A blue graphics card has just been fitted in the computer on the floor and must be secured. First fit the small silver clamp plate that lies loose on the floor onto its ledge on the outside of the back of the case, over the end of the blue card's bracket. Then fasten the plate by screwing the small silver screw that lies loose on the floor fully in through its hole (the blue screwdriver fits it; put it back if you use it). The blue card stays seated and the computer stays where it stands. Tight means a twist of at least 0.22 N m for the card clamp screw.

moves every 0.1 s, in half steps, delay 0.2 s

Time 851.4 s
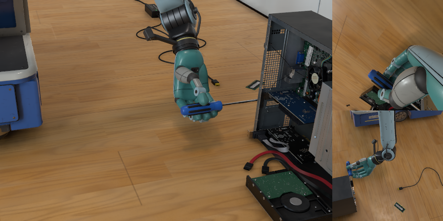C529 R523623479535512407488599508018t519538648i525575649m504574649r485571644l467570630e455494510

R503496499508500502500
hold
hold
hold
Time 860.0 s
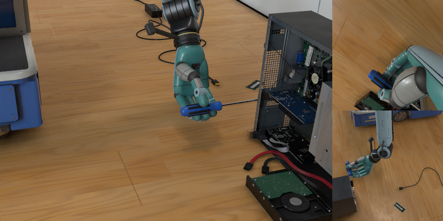C529 R523623478535521409486597517018t519538648i525575649m504574649r485572645l467570630e458489509

R502500501490500496500
R502502501481500493500
R502504501472500492500
R503504502469500490500t498514496r500498499
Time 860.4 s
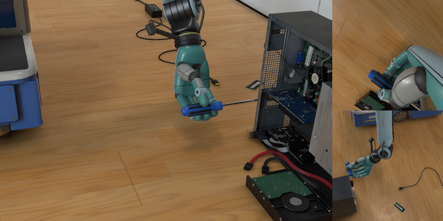C529 R524623478534518408487598514018t519538648i525575650m504574649r485572645l467570630e457491509

R502502504476500493500
hold
hold
R502498501497498498500
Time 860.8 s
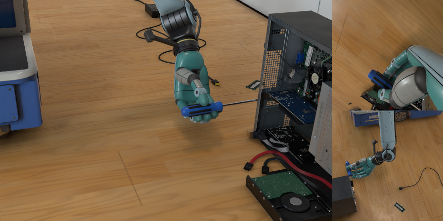C529 R524623478534504406491600501018t519538648i525575650m504574649r485571645l467570630e452502511

hold
hold
hold
R497500501
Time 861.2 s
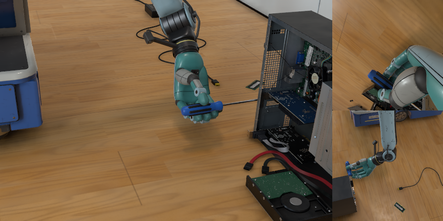C529 R524622478535502406491600499018t518538648i525575650m504574649r485571645l467570630e452502511

R496500500
hold
R496500500
hold
hold
